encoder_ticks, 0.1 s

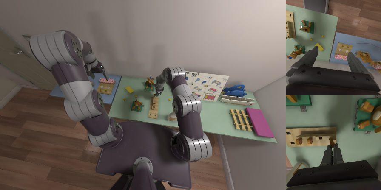R joints -16 66 11 75 0 28 98, 513 -62 94, 0 0 -100, 99 13 0, 9. L joints 28 23 5 100 0 53 -28, 418 375 383, 0 0 -100, 0 100 0, 94. Torso joints 806. Base. Camera 10 10 909, 50 7 -86, 14 -99 0
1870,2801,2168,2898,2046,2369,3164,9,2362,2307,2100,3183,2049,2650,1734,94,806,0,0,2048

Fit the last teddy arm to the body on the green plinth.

1853,2786,2139,2873,2047,2439,2986,0,2361,2308,2100,3183,2049,2650,1734,94,806,0,0,2048
